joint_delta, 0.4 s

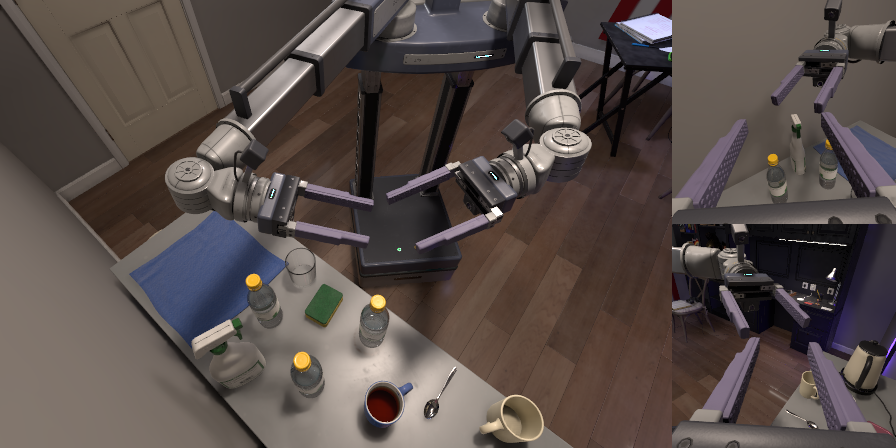R joints 32 178 178 80 -108 87, 751 -338 479, 23 96 -16, 97 -24 0, 52. L joints -19 126 148 79 -56 96, 753 -273 479, 27 -95 -17, -96 -27 0, 80. Torso joints 830. Camera 1027 -389 868, -58 3 -81, 8 100 -2

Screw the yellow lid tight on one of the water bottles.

R500501501507499502500 L500500500508500496500 T452
